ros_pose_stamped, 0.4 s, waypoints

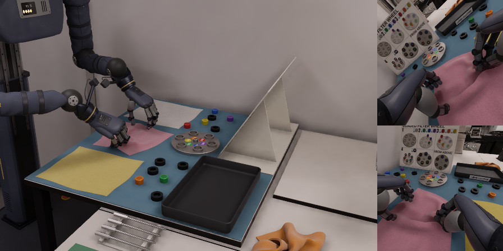R 440 51 28, -10 54 -83, 99 16 -1, 0, tips 13 52 119, 22 47 123, 3 57 125, -13 48 122, -28 50 109. L 421 174 27, 0 0 -100, -99 -16 0, 51, tips 15 -14 124, 21 -81 125, 4 -80 125, -12 -81 122, -27 -83 109. Base. Camera 1355 -915 670, -50 76 -41, 83 56 2
right_pose: {position: {x: 0.4401, y: 0.0508, z: 0.0284}, orientation: {x: -0.622, y: -0.728, z: -0.183, w: 0.222}}
right_gripper: {position: 0.0000}
right_thumb: {thumb_x: 0.0133, thumb_y: 0.0522, thumb_z: 0.1193}
right_index: {index_x: 0.0221, index_y: 0.0468, index_z: 0.1233}
right_middle: {middle_x: 0.0030, middle_y: 0.0566, middle_z: 0.1254}
right_ring: {ring_x: -0.0127, ring_y: 0.0482, ring_z: 0.1217}
right_little: {little_x: -0.0275, little_y: 0.0502, little_z: 0.1092}
left_pose: {position: {x: 0.4209, y: 0.1743, z: 0.0270}, orientation: {x: 0.763, y: -0.647, z: 0.000, w: 0.000}}
left_gripper: {position: 0.0514}
left_thumb: {thumb_x: 0.0151, thumb_y: -0.0139, thumb_z: 0.1241}
left_index: {index_x: 0.0208, index_y: -0.0806, index_z: 0.1250}
left_middle: {middle_x: 0.0040, middle_y: -0.0800, middle_z: 0.1251}
left_ring: {ring_x: -0.0122, ring_y: -0.0810, ring_z: 0.1218}
left_little: {little_x: -0.0273, little_y: -0.0830, little_z: 0.1095}
base: {forward: 0.0000, left: 0.0000, turn_left: 0.000}

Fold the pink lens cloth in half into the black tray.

right_pose: {position: {x: 0.4401, y: 0.0507, z: 0.0283}, orientation: {x: -0.622, y: -0.728, z: -0.183, w: 0.222}}
right_thumb: {thumb_x: 0.0192, thumb_y: 0.0714, thumb_z: 0.1071}
right_index: {index_x: 0.0193, index_y: 0.0342, index_z: 0.1155}
right_middle: {middle_x: 0.0045, middle_y: 0.0454, middle_z: 0.1202}
right_ring: {ring_x: -0.0127, ring_y: 0.0490, ring_z: 0.1217}
right_little: {little_x: -0.0274, little_y: 0.0501, little_z: 0.1092}
left_pose: {position: {x: 0.4199, y: 0.1731, z: 0.0168}, orientation: {x: 0.763, y: -0.647, z: 0.001, w: 0.000}}
left_gripper: {position: 0.0518}
left_thumb: {thumb_x: 0.0152, thumb_y: -0.0135, thumb_z: 0.1242}
left_index: {index_x: 0.0207, index_y: -0.0807, index_z: 0.1249}
left_middle: {middle_x: 0.0040, middle_y: -0.0795, middle_z: 0.1248}
left_ring: {ring_x: -0.0123, ring_y: -0.0810, ring_z: 0.1217}
